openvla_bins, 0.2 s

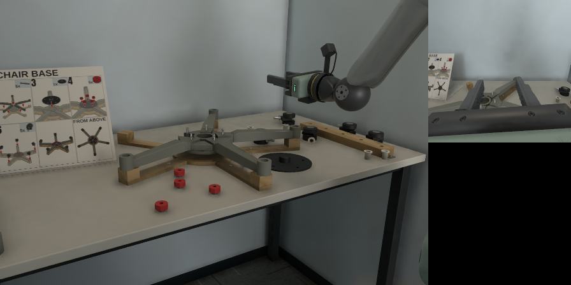R 174 -169 1077, -57 -28 77, 82 -22 52, 56. Camera 427, 1 -95 -30

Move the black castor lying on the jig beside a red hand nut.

132 126 128 128 128 128 129
